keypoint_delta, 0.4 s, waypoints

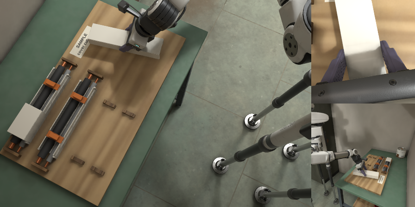R -95 885 489, -52 85 13, 24 0 97, 59. Base. Camera 961, 0 96 29, 100 0 0

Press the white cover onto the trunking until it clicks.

R441473442537502447467501438 B500500500
